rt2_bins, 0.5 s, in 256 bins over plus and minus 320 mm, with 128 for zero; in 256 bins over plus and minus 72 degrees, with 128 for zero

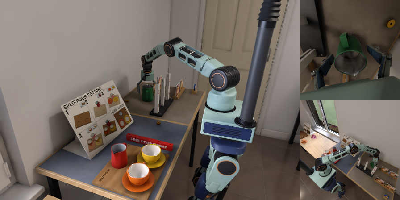R 572 -456 63, 4 -16 -99, 95 31 -1, 120. Base. Camera 52 1048 734, 29 -86 -42, -95 -32 1

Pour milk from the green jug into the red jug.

0 128 128 128 128 128 129 105 128 128 128
